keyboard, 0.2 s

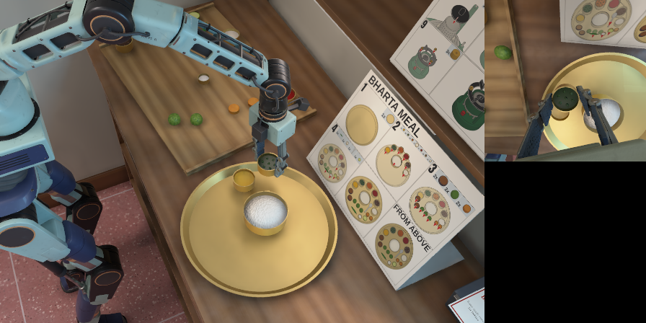R 60 1069 837, -1 100 2, 70 2 -72, 56. Base. Camera 1151, -1 79 62, 100 1 0

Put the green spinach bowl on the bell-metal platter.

> d5 f26 s10 x6
